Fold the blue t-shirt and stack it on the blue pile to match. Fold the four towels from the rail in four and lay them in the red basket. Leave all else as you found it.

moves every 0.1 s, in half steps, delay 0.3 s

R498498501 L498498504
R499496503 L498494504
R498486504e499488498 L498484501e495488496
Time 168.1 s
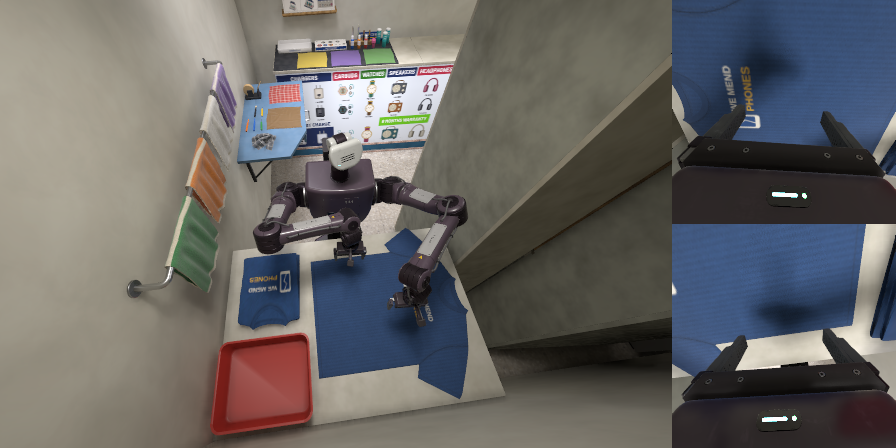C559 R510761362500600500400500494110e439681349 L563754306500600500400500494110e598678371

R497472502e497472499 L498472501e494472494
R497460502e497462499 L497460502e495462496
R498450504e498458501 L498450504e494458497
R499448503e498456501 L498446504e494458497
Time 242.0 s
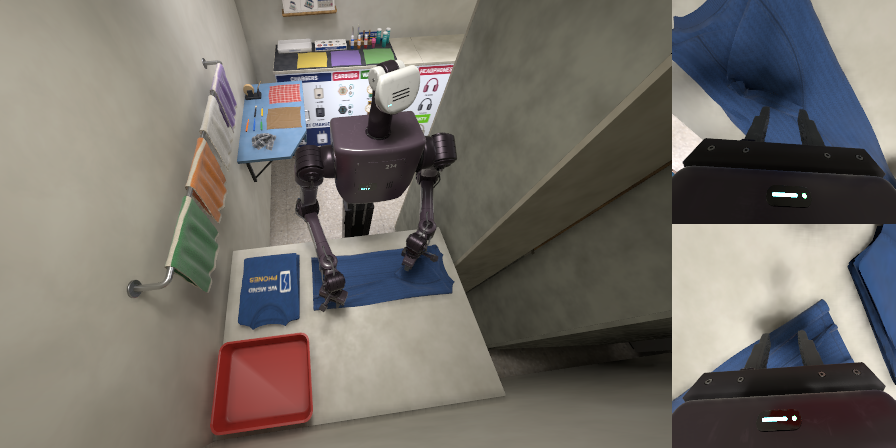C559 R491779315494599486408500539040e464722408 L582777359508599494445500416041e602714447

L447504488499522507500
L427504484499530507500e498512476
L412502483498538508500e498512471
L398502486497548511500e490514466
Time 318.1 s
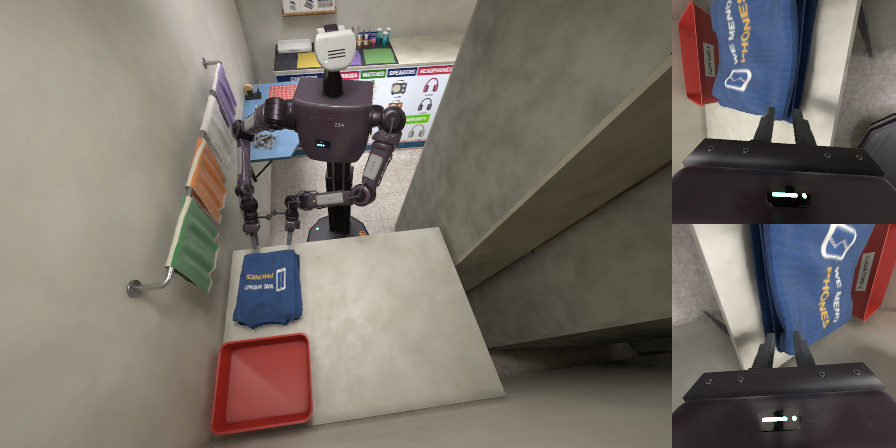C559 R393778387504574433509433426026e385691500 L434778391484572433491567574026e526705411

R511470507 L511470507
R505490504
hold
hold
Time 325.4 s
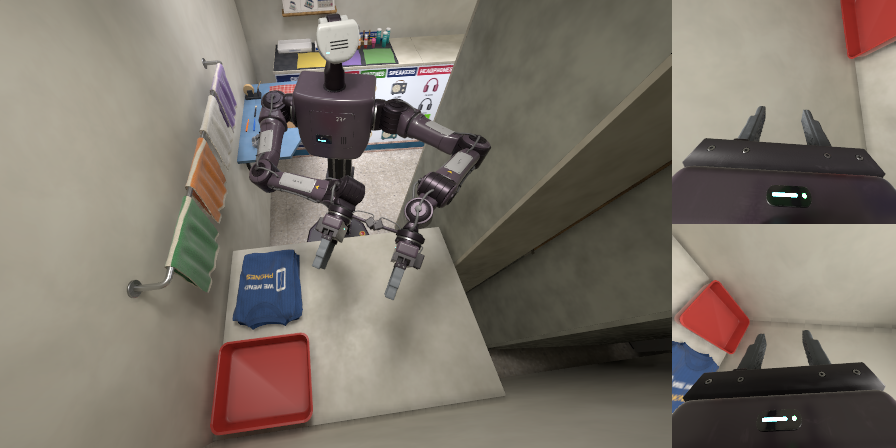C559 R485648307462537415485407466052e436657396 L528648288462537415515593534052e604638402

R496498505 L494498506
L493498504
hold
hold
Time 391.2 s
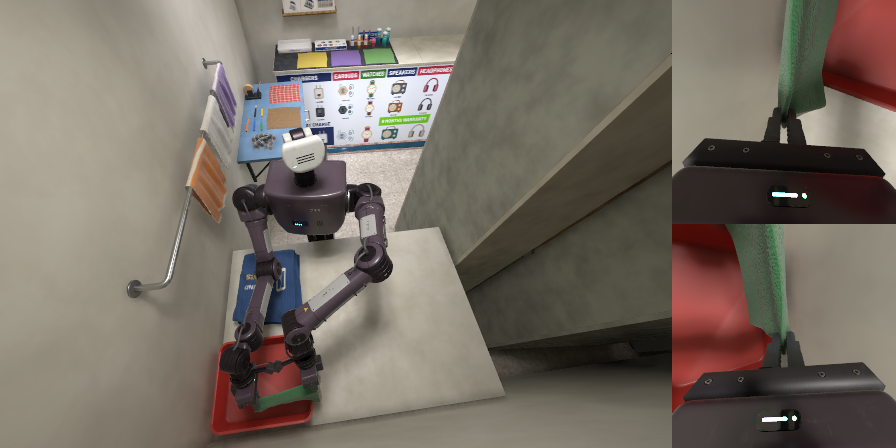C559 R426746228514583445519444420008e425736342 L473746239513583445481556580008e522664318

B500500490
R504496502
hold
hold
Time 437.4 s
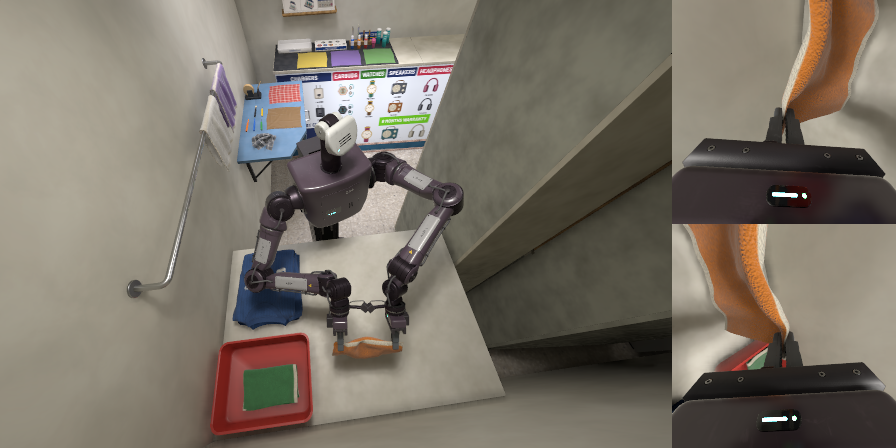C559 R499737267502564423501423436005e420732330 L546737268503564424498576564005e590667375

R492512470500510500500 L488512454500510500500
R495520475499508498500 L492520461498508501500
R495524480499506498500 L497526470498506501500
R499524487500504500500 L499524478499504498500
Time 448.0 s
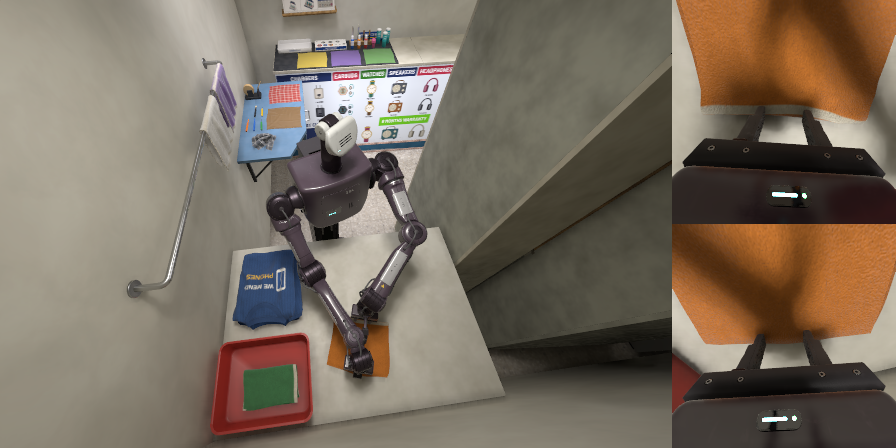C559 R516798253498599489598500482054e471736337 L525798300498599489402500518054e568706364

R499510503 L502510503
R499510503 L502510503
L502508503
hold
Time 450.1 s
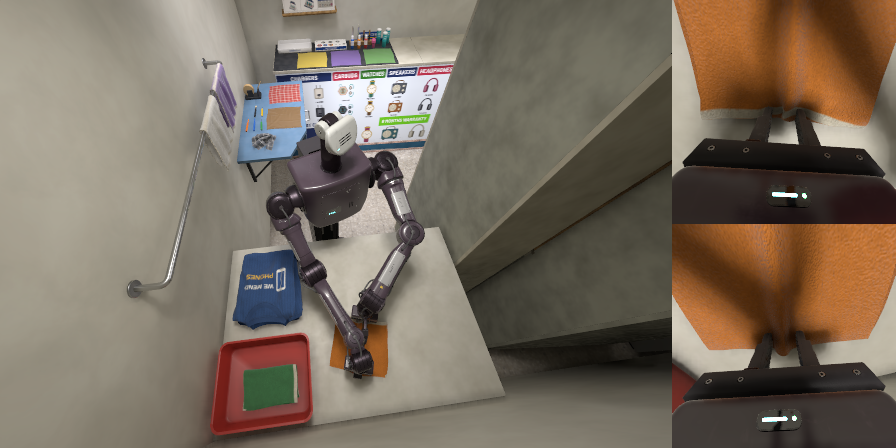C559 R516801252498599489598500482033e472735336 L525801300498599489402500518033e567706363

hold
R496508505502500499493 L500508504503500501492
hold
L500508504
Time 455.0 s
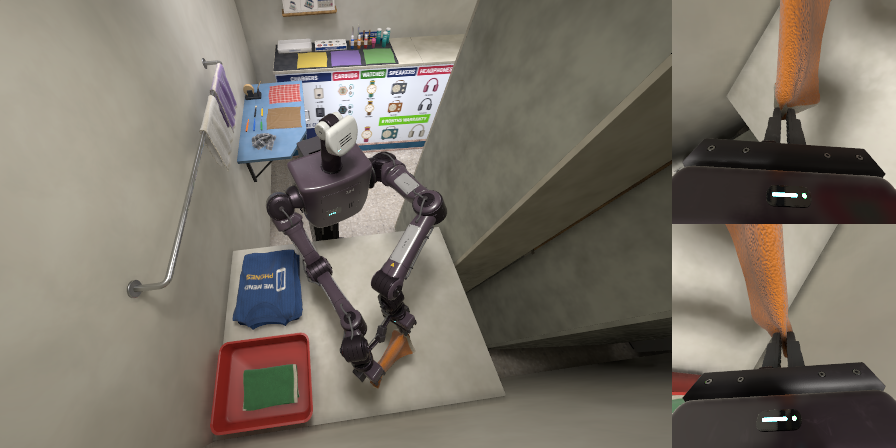C559 R529747245534587464565451442008e478735340 L559747281534587465435549558007e572663366

R506496499497506495500 L520498491
L504498500499502498500
hold
hold
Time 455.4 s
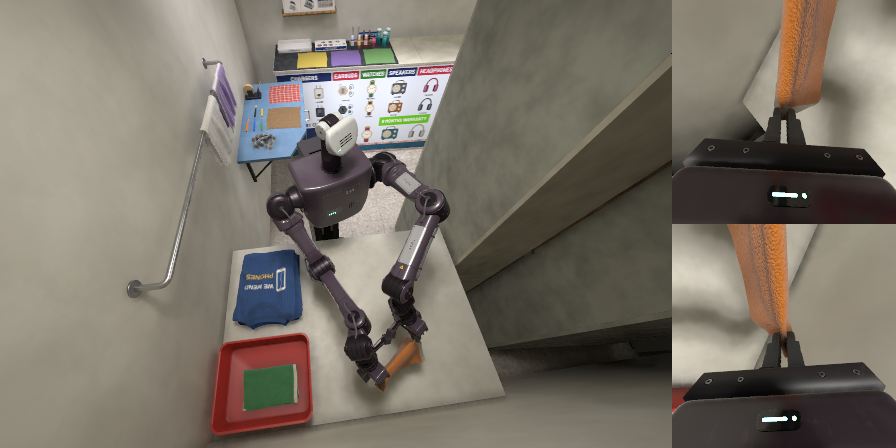C559 R533746242537583458556445438008e481734341 L569745275537583459444555562007e575663366

R498498501
hold
hold
L500500504
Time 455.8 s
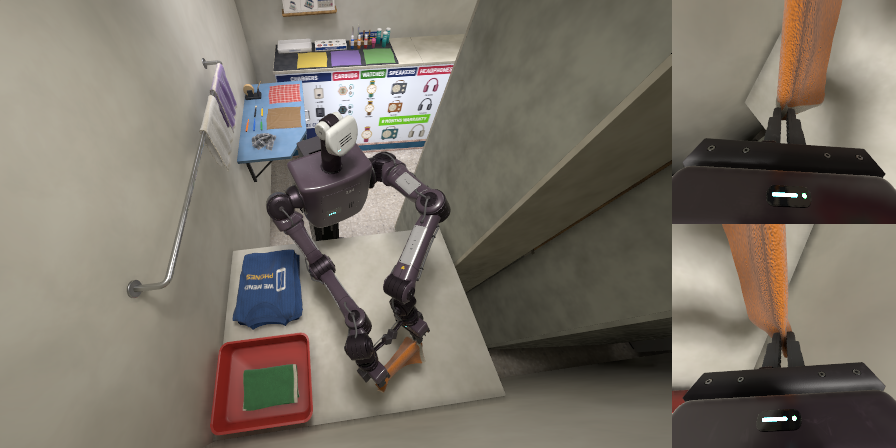C559 R533746243537583458555444438008e481734342 L570745274537583458445556562007e575663367

hold
hold
hold
hold
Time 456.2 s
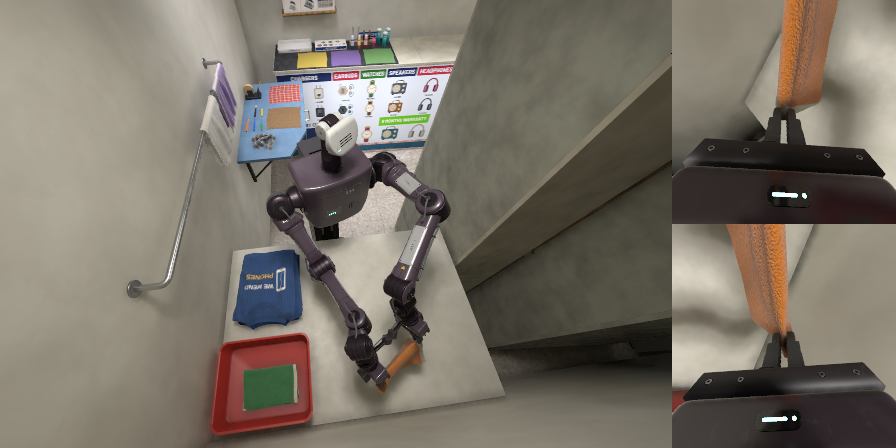C559 R533746242537583458555444438008e481734342 L570746274537583458445556562007e575663367

hold
hold
hold
hold
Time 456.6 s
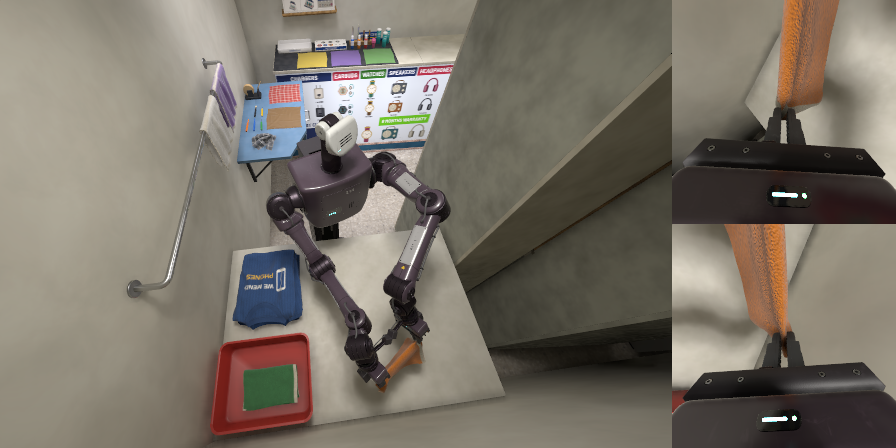C559 R533746242537583458555444438008e481734342 L570746275537583458445556562007e575663367

hold
B500499497
B502497488
B504495475
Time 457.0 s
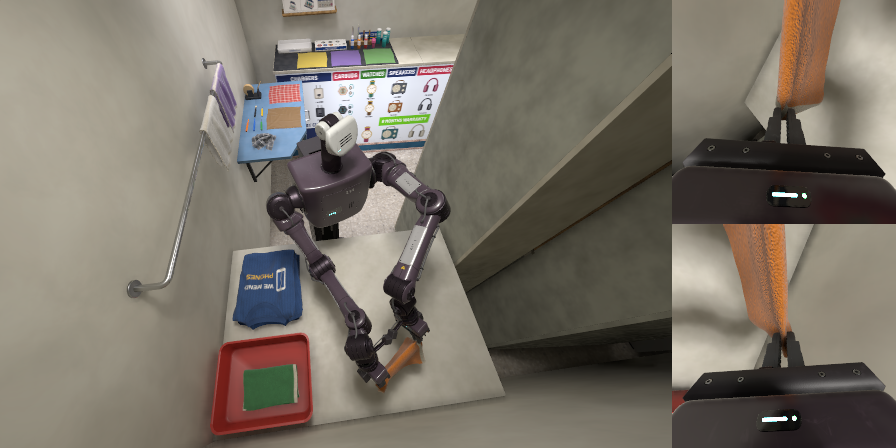C559 R533746242537583458555444438008e481734342 L570746275537583458445556562007e575663367

B506492461
B507490450
B509487441
B510486434
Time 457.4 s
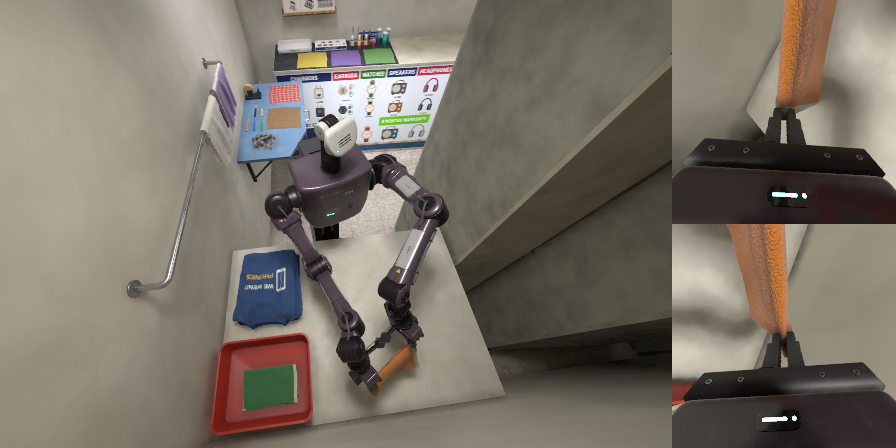C559 R523745239534583456552444435008e477734341 L561745269534583456448556565007e572663362

B510485429
B510484427
B510484428
B510485430
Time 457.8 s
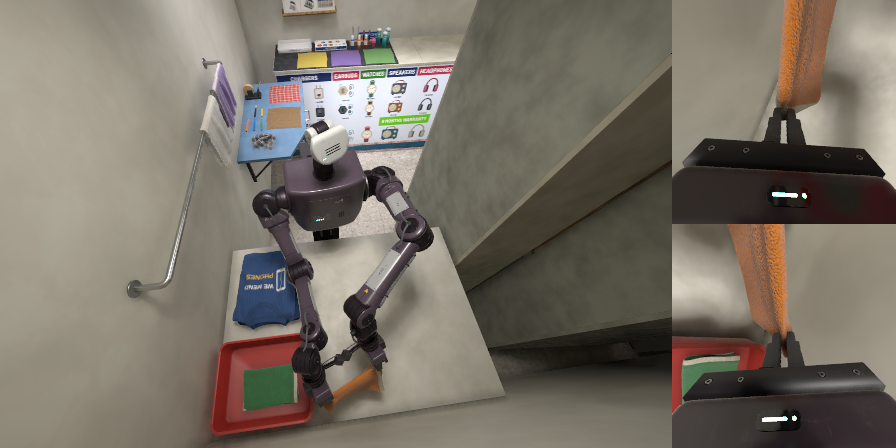C559 R489746230527583451540444428008e459734338 L532746253527583451460556572007e556663342

B509487435
B508488443
B507490453
B505493465
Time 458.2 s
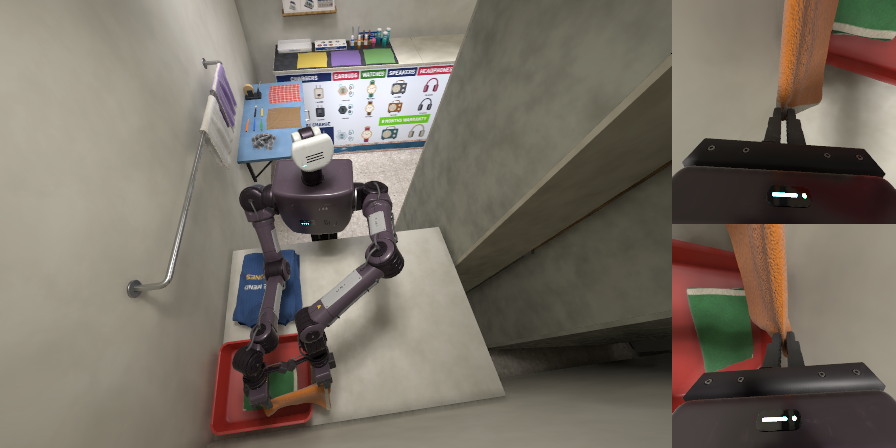C559 R435746228514583446521444420008e436734340 L482746240515583446479556580007e532663322

B503495477
hold
hold
hold
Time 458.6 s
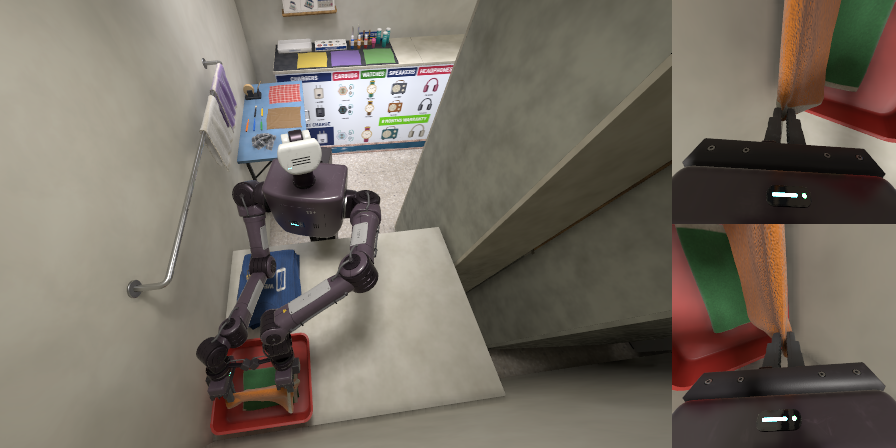C559 R407746232507583444510444418008e421734343 L455746238507583444490556582007e513663312

hold
hold
hold
hold
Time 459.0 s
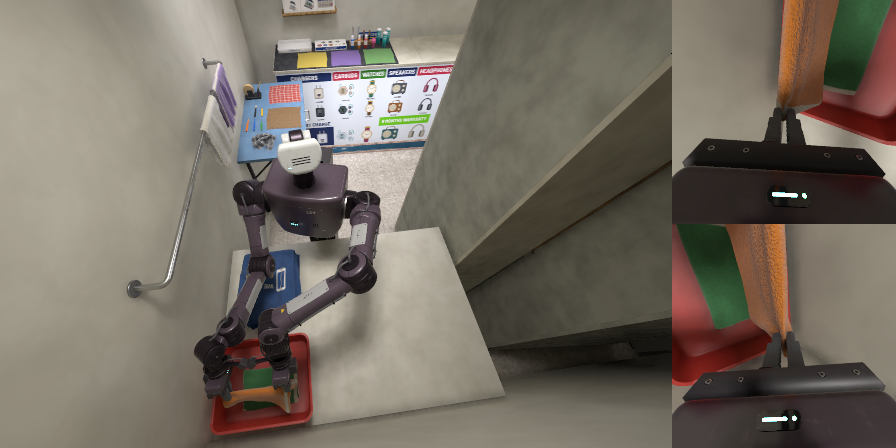C559 R407745233506583444510444418008e420734344 L455745238507583444490556582007e511663311

hold
hold
R502498503
hold
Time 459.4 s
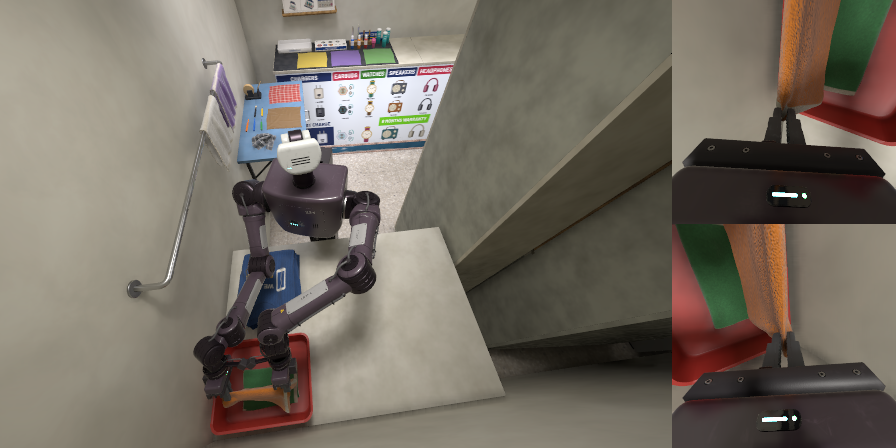C559 R406746232506583444510444418008e420734344 L454746238507583444490556582007e511663311

hold
hold
R499506498 L499508498
R497516495 L497518495
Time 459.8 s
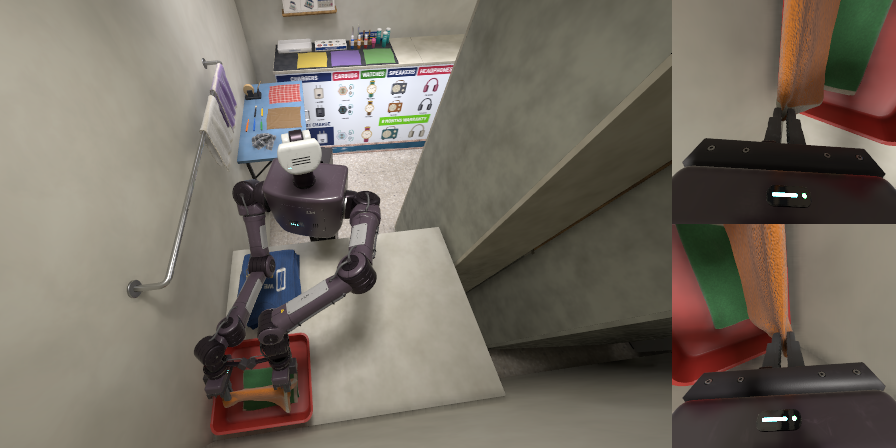C559 R406746232506583444510444418008e420734344 L455746238507583444490556582007e511663311

R498524492497500499500 L498524492497500499500
R499526489 L498524488
R498528488 L499528487497502499500
R498528485497502499500 L500528484497502499500
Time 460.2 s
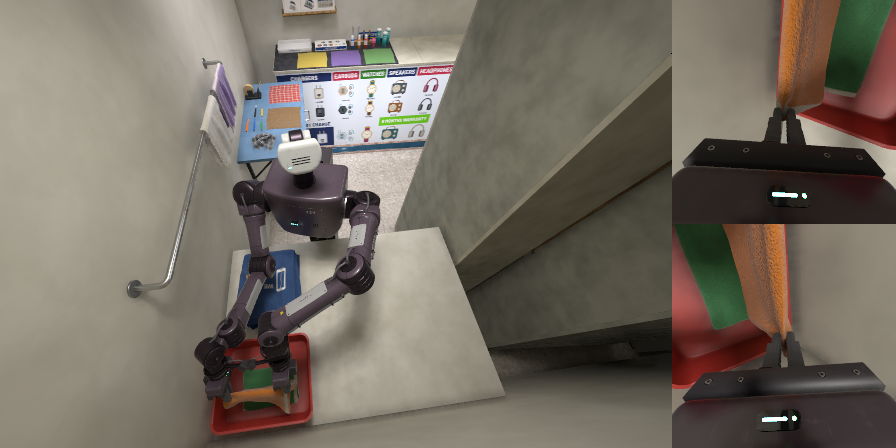C559 R406748231506583444510444418008e420734344 L454748237507583444490556582007e510665310

R499530482496502500500 L499530482497500499500
R500528479 L501528481497500499500
R502524478497500499500 L502526478496502500500
R503522477496500500500 L503524477495502498500e490540499
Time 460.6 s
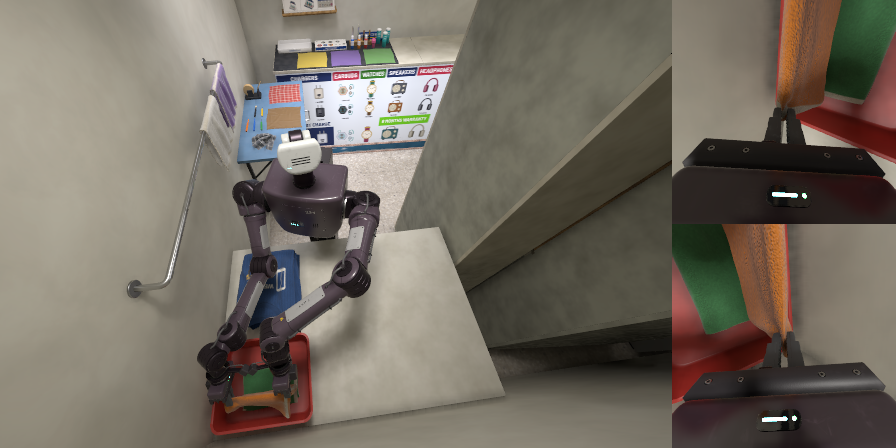C559 R405755227507582442509442419008e422734344 L453755233507582443490558581007e508670310

R503522477496502500500 L504522479
R504518479496502500500 L506520478497500499500
R502514483 L505514481496500500500
R501512486497500499500 L506512485
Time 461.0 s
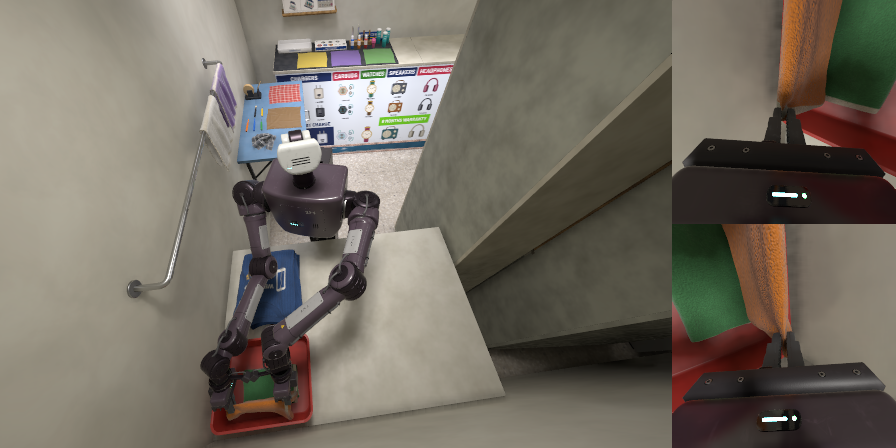C559 R406762222507580441509440420008e422731342 L454762227507580441491560580007e505676309

R502512495 L504514495497500499500
R501518506496500500500 L500518504497500499500
R500518512 L501518511497500499500
R498516517 L502516515497500499500
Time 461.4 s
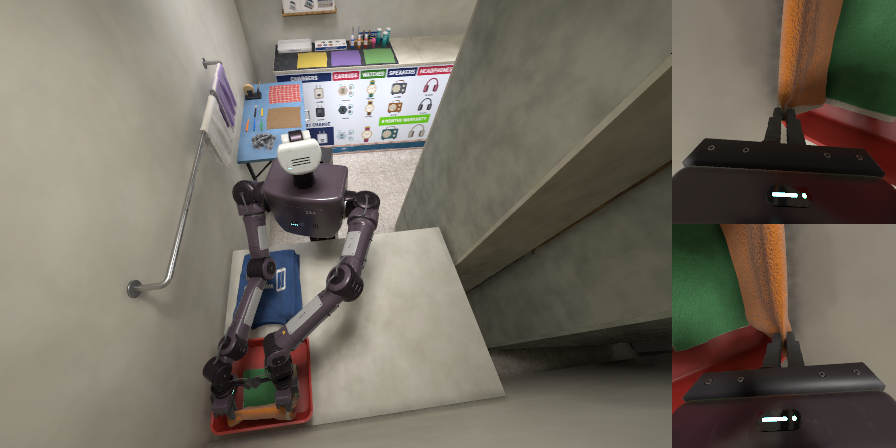C559 R406765217507579439509439421008e422728339 L454765223507579439491561579007e503681309

R497510520 L501512522
R497510527 L500510528
R497508531502500499500e492522518 L499508531502500499500
R498510533e487524521 L498510533
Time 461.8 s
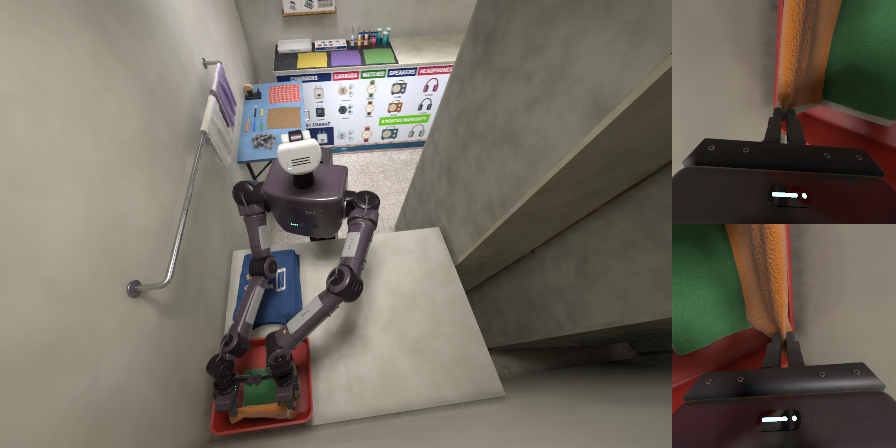C559 R406770220507578438509438422008e423731342 L454770225507578438491562578007e503683309

R495512532 L498512533502500499500
R495514532503500501500 L498514533503500501500
R497516531504500500500e489518518 L500514532503500501500
R497516531 L500516532504500500500
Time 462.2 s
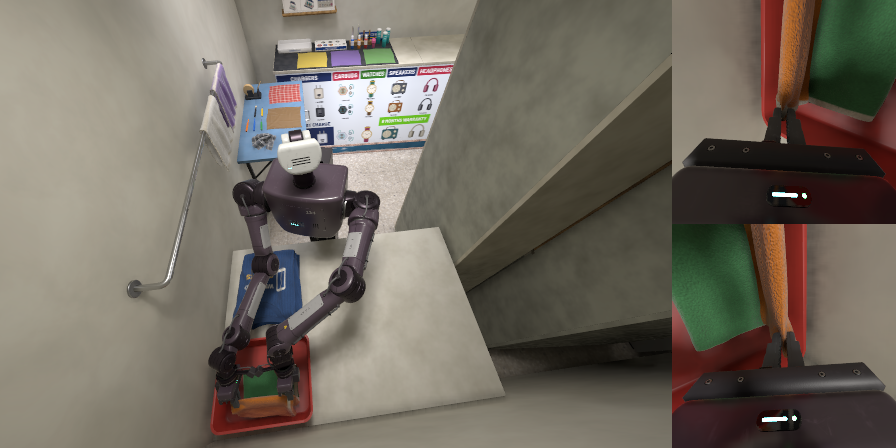C559 R405772226507579439509438422008e422737347 L453772231507579439491562578007e505683309

R497518531503500501500 L499518531
R498518529505500502500 L498518529504500500500
R497520527e486510512 L500520528504502500500
R499522526504502500500e486510512 L499522526504502500500
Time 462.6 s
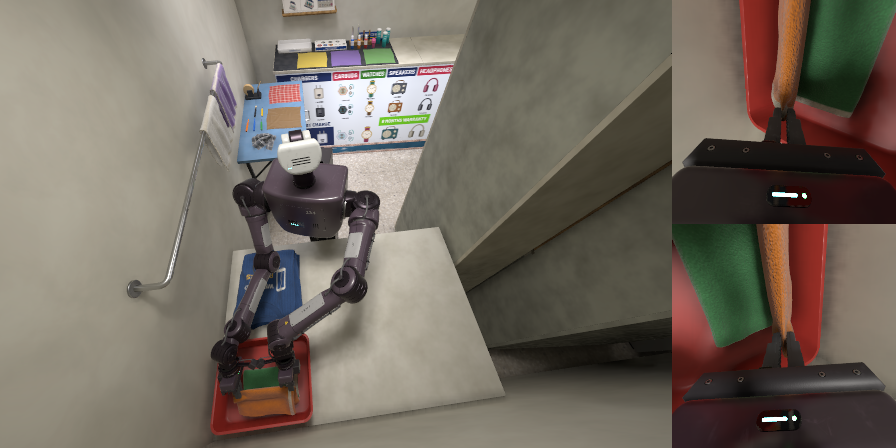C559 R404776232507580441509440420008e422742352 L453776237507580441491560580007e507684309

R498522524504502500500 L498524524505500502500
R498522524505500502500 L498522524507500501500
R498522522505500502500 L499522523e489508501
R498522522506500499500 L500522521504500500500
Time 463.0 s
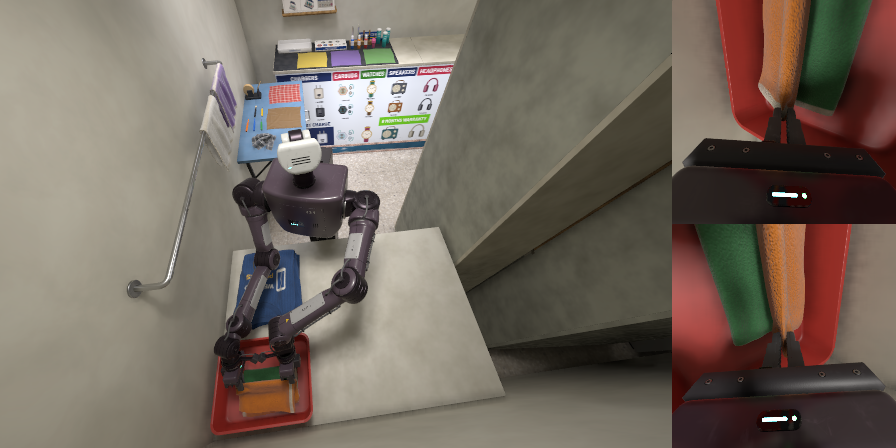C559 R404781238506582444509443418008e420746357 L452781243506582443491557582007e507685308

R499520519506500499500 L499520519507500501500
R500520516505500502500 L501520518507500501500
R500520516505500502500 L501520518504500500500
R499518514504500500500 L501518513504500500500
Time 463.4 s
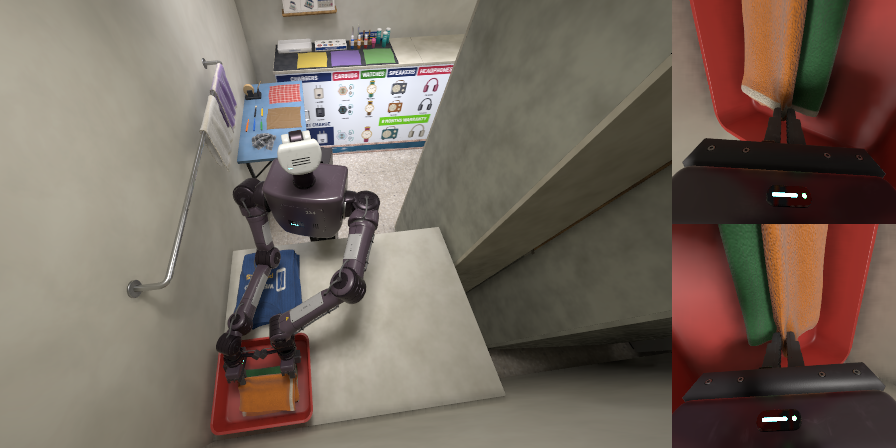C559 R403786242506584447509446416008e420748360 L451786247506584446490554584007e506687309

R499510510503500501500 L500510509
hold
hold
hold
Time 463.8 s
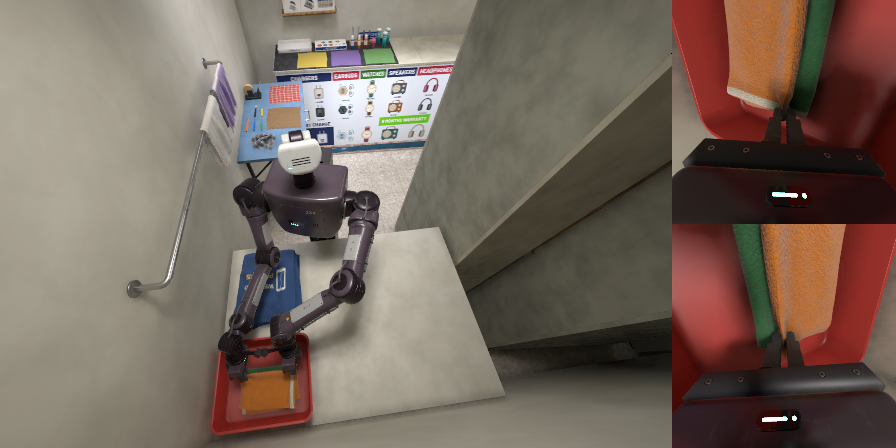C559 R403791245506587450510450414008e420749361 L451791250506586450490550586007e505690309

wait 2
R499498507504500500500 L501498506505500502500
R499496510507500501500 L501498511510500501500
R499496510510500501500 L502498512510500501500
R499496510508500502509 L501498511507500501510
R502496508505500502500 L501496506504500500500
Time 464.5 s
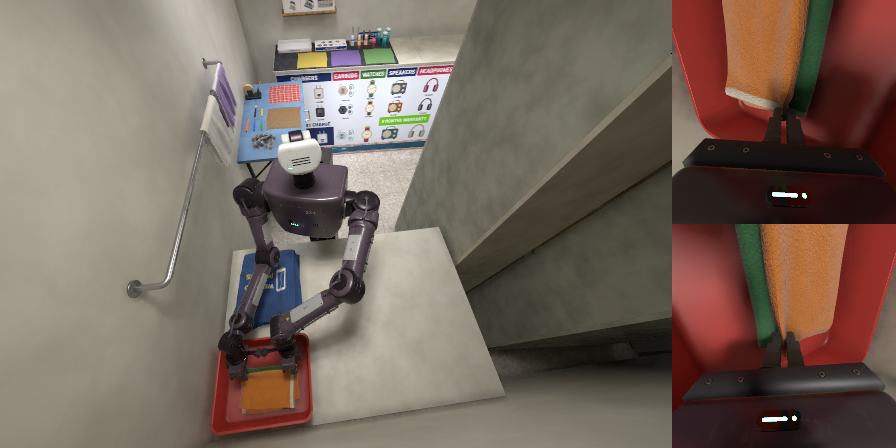C559 R403791246506587451510451413008e419749361 L451791251506587451490549587007e506690309

R501496506503500501522 L503494505503500501523
R500494504503500501500 L503494505503500501500
R502494503504500500500 L502494503504500500500
R501494506507500501500 L500494504507500501500
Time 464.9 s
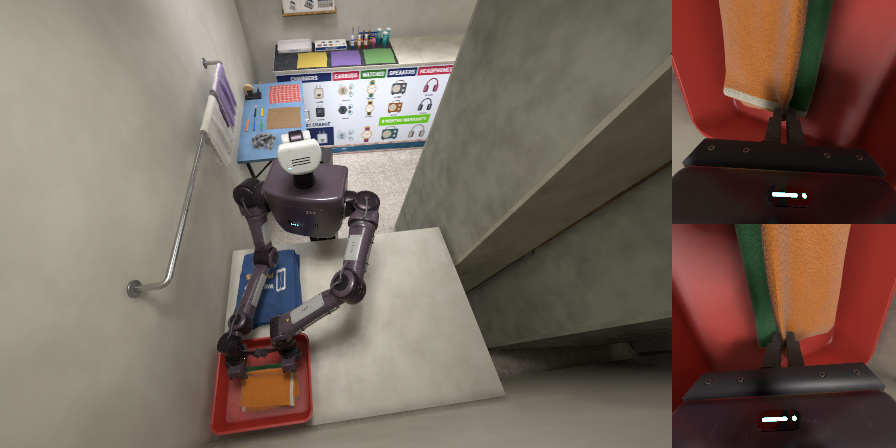C559 R403790247505590456510456411008e418749360 L451790252505590456490545589007e506690309

R500496509508500502500 L500496509510500501500
R500496512510500501500 L499498514510500501500
R499496519513500502500 L499498519513500502500
R499496523517500502500 L499496523517500502500
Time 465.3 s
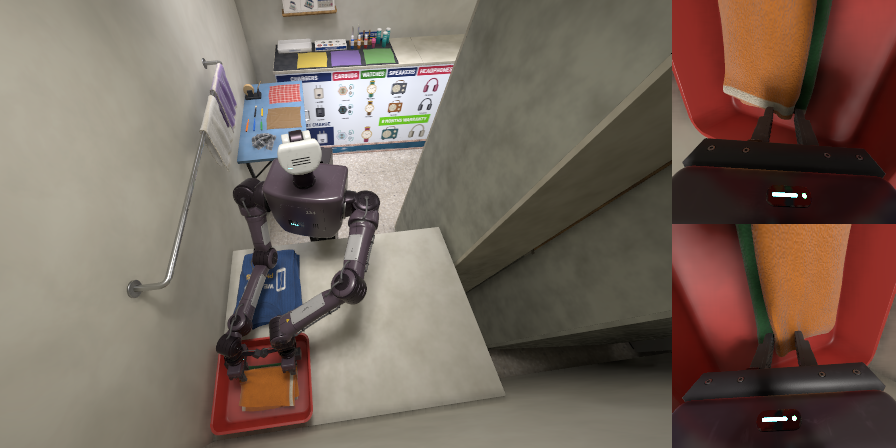C559 R403790248505591459510459409030e417748359 L451790253505591459490541591030e507689309

R499494523520500503500 L499494523520500503500
R498488522520500503500 L498488522520500503500
R498480522517500502532 L500482521517500502532
R501470513 L499470514
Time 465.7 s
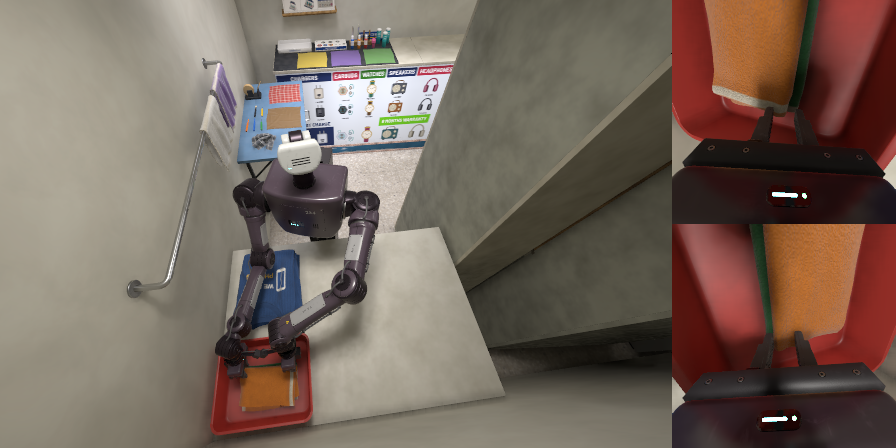C559 R402789251504595469511468406030e414747358 L450789257504595469489531594030e507689309

R500458504500500500500 L502460508500500500500
R501452502496500500500 L504454502495500498500
R501448502493500499500 L502452503493500499500e504468500
R501446502493500499500 L501448502493500499500
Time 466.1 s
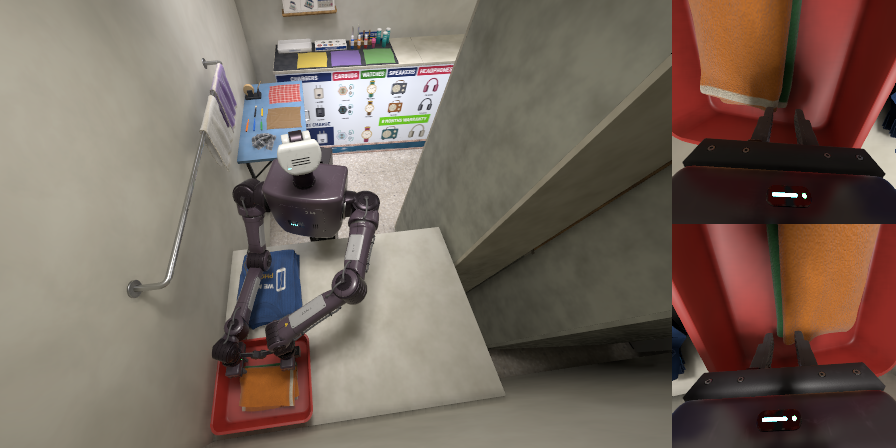C559 R402786255502598480511480403030e411746355 L450786260502598480489520597030e507688308

R501444502493500499500 L503446501493500499500
R504446502490502499500 L503446501491502500500
R505444502486506499500 L503444498488504500500
R511442503484508500500 L509444500486508499500
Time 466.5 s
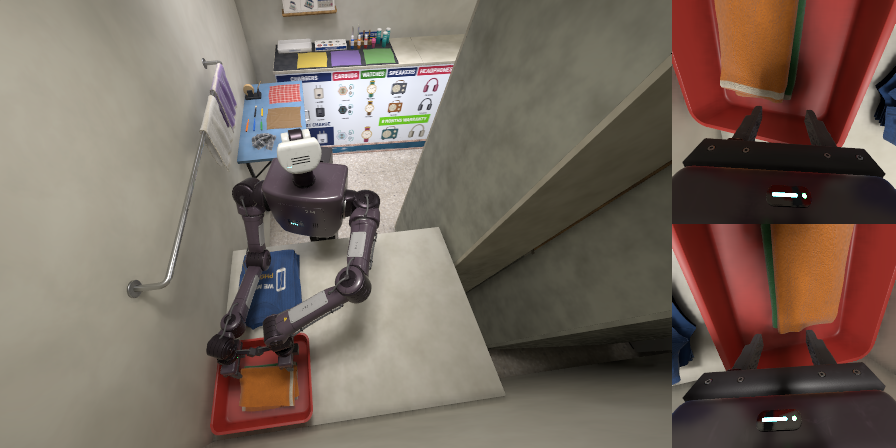C559 R402774254503597475511475404062e411744355 L450775260503597475489525596062e510680308

R515442506484510500500 L515442498484510500500
R523444508484510500500 L520442495482510501500
R530444508482510501500 L528444496482510501500e541464507
R537444509482510501500 L534446495482510501500
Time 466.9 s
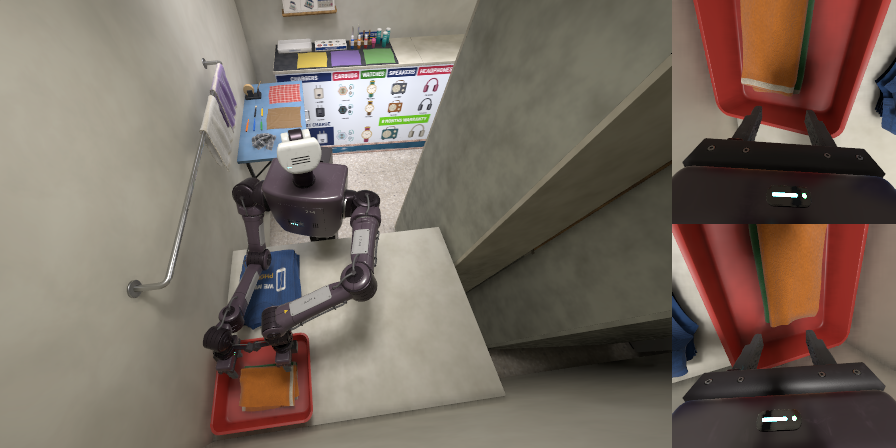C559 R403762255502594466508466406062e411745357 L451763260502594467492533594062e515673308

R541446511484512500500 L538446494482510501500
R545448514484510500500 L542448497484510500500
R547454515484510500500 L545452498484510500500
R550456515484510500500e471490493 L545454495484510500500
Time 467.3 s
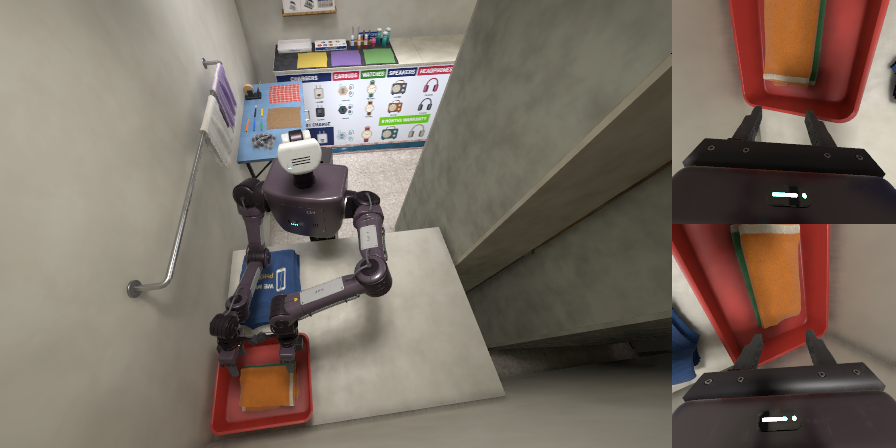C559 R409750256498588453500453411062e409748359 L456750258498589454499546589062e525665309

R552458514485508502500 L547458494484510500500
R550464515487508501500 L548462496486508499500
R548468516488508500500 L546466497488508500500
R546468516488506500500 L542468497488506500500e552492523
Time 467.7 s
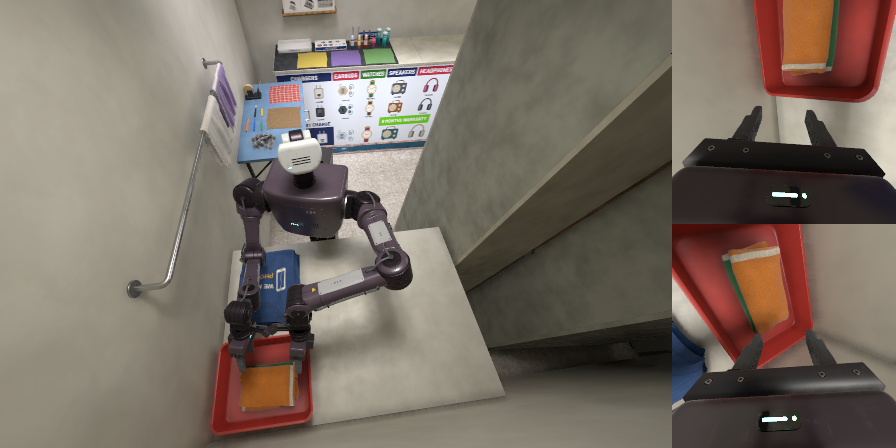C559 R419739259494582443493443418062e403747360 L466740257494582443506557582062e539660312

R540474514490504499500 L537474497488506500500e542494522
R524486510495502498500 L521484500
hold
R498500501500500500500
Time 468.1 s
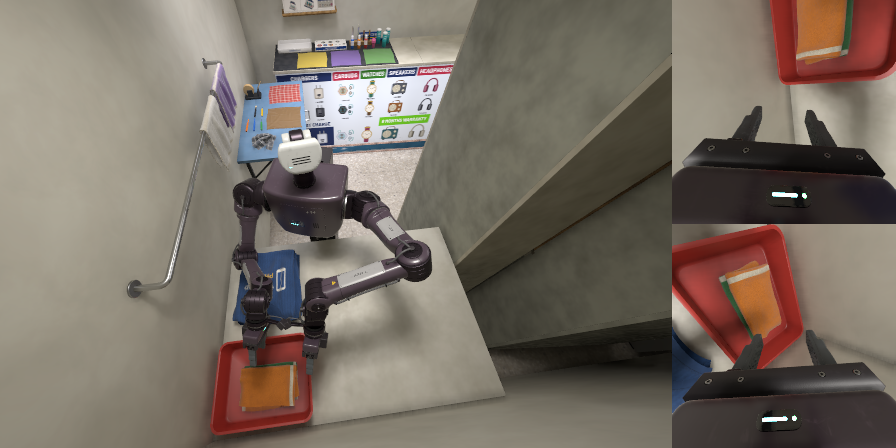C559 R430732262490576436489435425062e396743356 L476732256490576436511565575062e552657318

hold
hold
hold
hold
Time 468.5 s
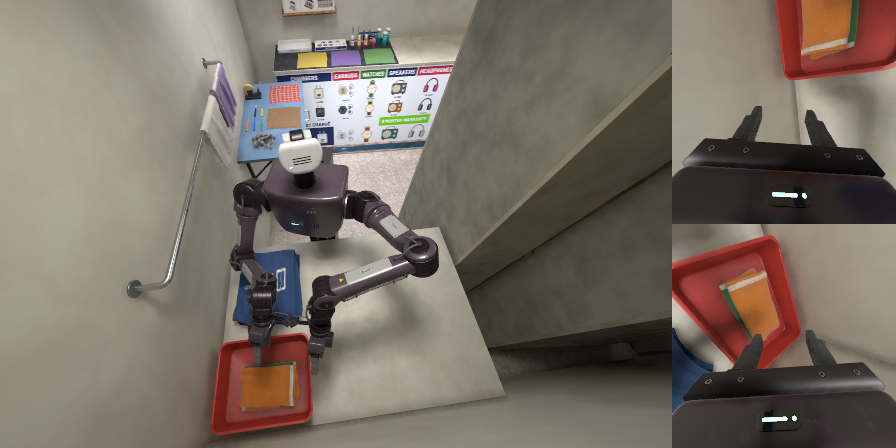C559 R434730263489574434488433427062e395742355 L479730255489574434512567573062e555657320

R498498504
R498498504 L498496501
hold
hold
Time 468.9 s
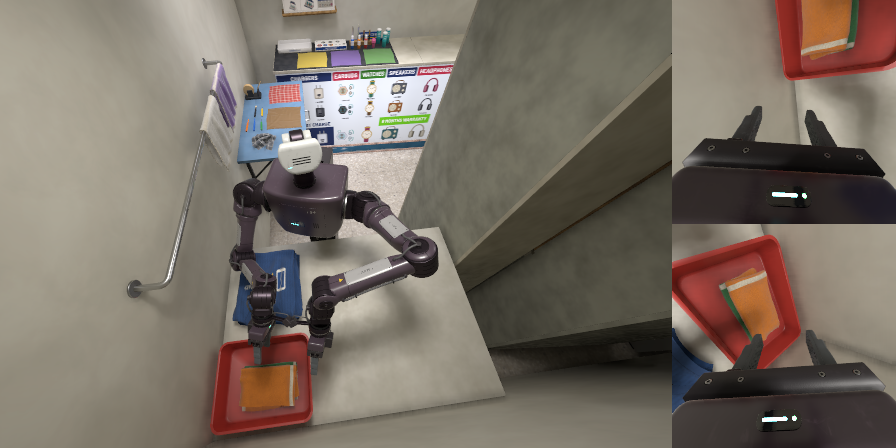C559 R434730263489574434488433427062e395742355 L479730255489574434512567573062e555657319

hold
B498501497
B491504487
L498498505 B481510472
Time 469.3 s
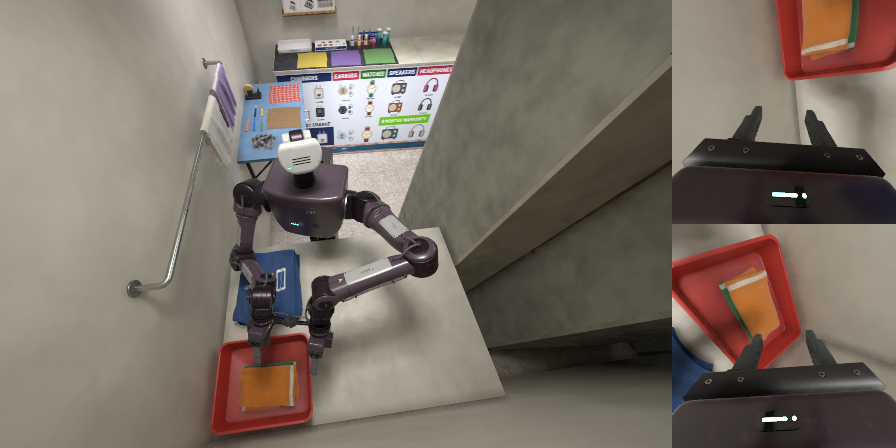C559 R433730263489574434488433427062e395742355 L479730255489574434512567573062e555657319

B472515458
B465519447
B459522439
B455525432
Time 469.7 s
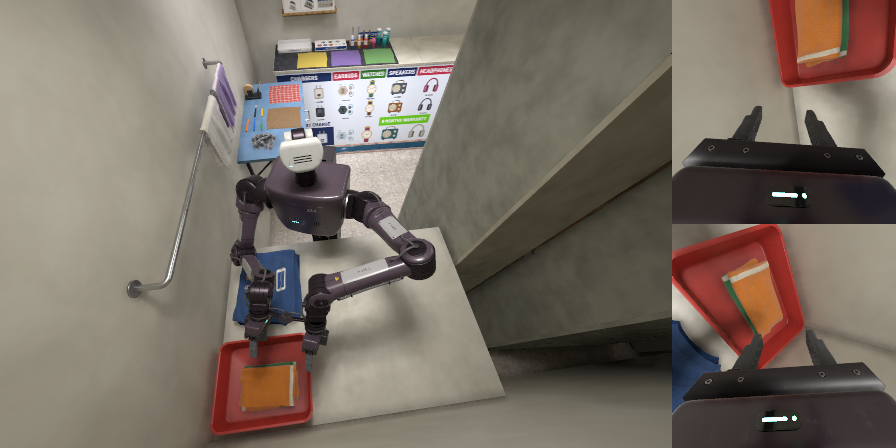C559 R428731269485575435484433427062e395742362 L473731259485575435517567573062e554657320

B454526429
B455526429
B457525433
B460522439
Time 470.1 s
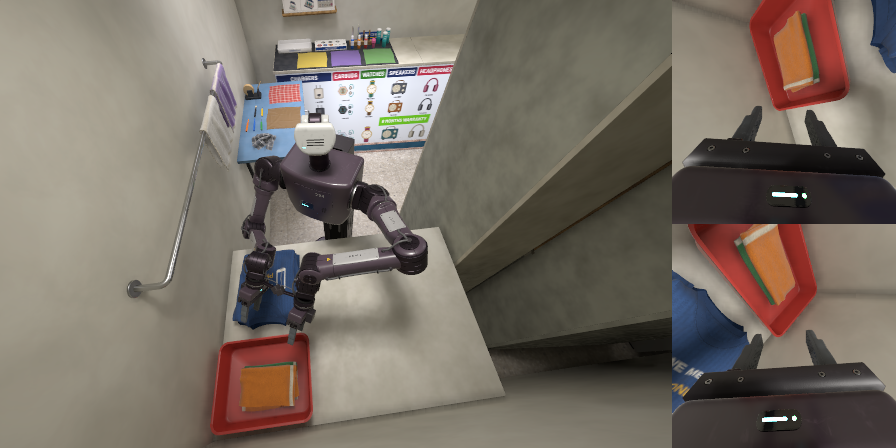C559 R416730298473574439470433432062e401742392 L458730279473574439530567568062e549657321

B466518449
B474514461
B483509474
B492504487
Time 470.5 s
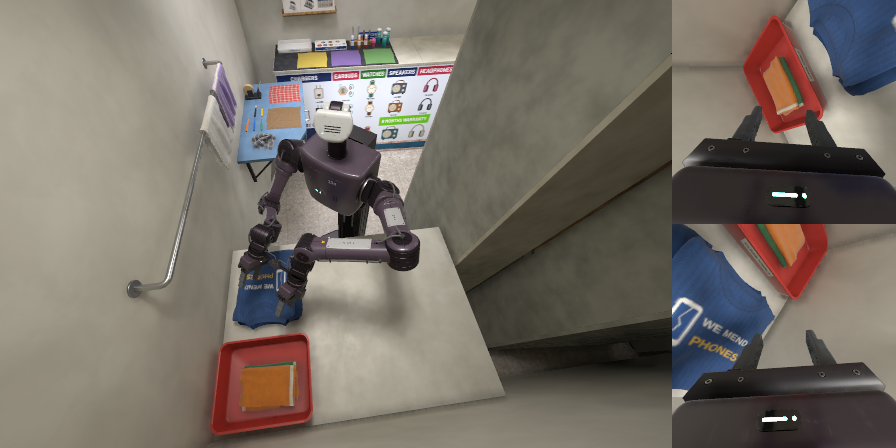C559 R410730327461574445457433439062e414742423 L447730300461574446543567561062e544657324

B497499493
B495495487
B488491476
B481488464
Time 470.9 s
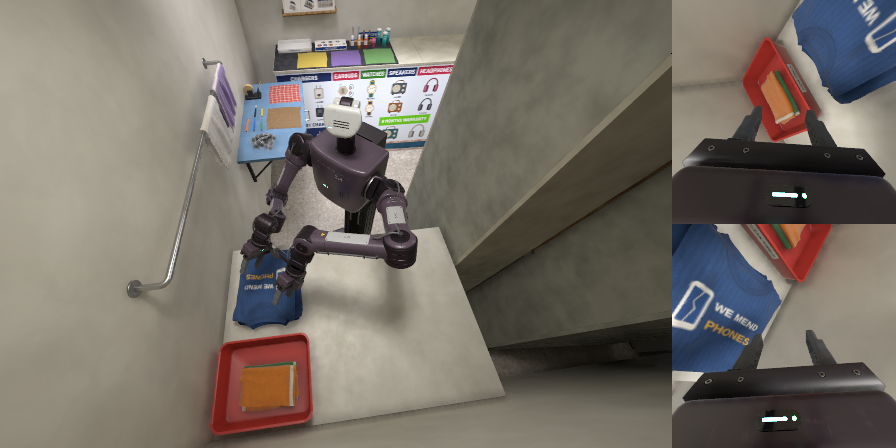C559 R409730337458574448453433442062e422742436 L444730307458574448547567557062e542657325

B476485454
B471482445
R501498502 B468480437
B465478432
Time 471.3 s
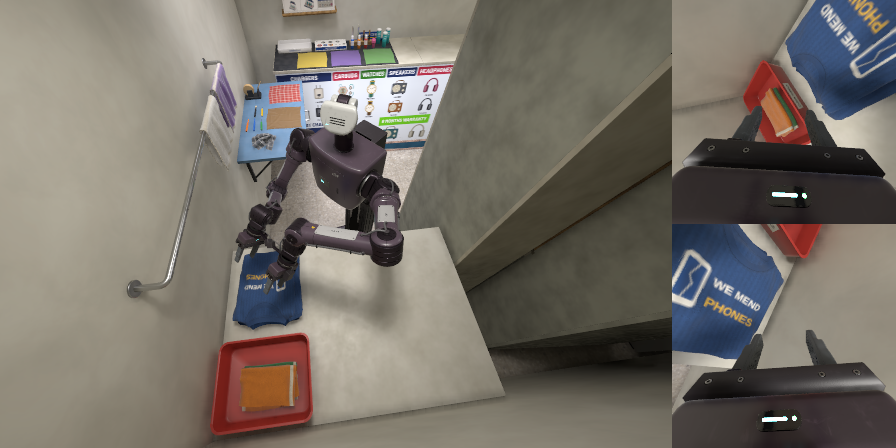C559 R401731349454575452449433446062e421742449 L435731318454575452551567554062e534657329

B463477427
B461477424
B461477423
B461477425
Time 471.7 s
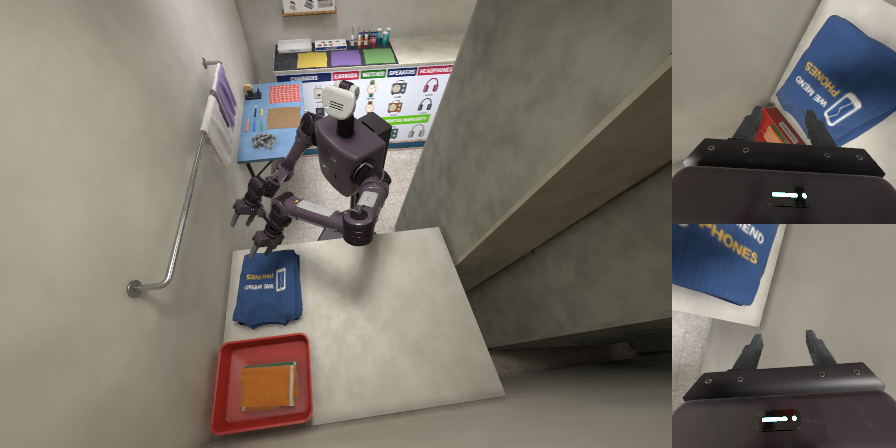C559 R387730395445574463439433458062e426742482 L413730357445574463562567542062e515657344

B462477427
B465478431
B468480437
B472483445
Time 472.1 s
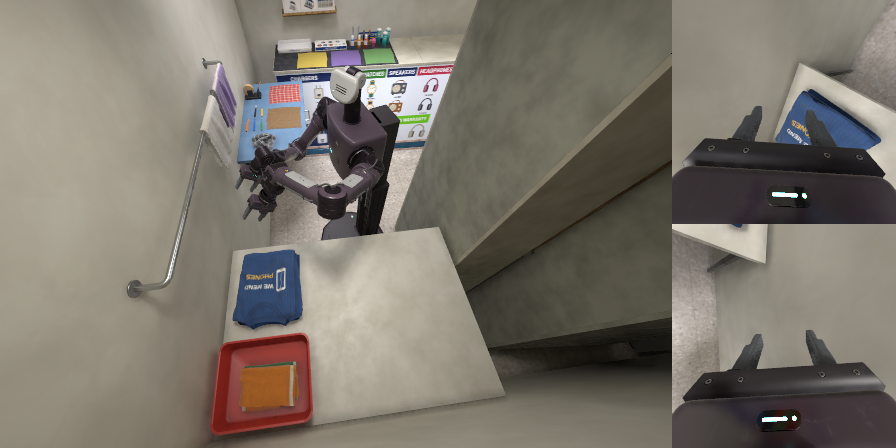C559 R383730446437574476430433474062e441742521 L399730403437574476570567526062e495657366

B477485454
B482488464
B487492474
B493495485
